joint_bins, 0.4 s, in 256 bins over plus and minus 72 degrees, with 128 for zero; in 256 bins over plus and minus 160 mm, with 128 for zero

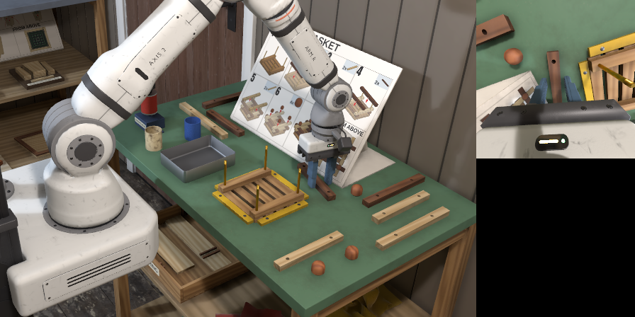R joints 12 40 104 0 36 91, 579 -116 20, -1 0 -100, -98 22 1, 33. Torso joints 492. Base. Camera -320 -975 828, 52 68 -53, 81 -59 3

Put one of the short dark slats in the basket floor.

128 129 128 129 127 127 76 128 128 128 128
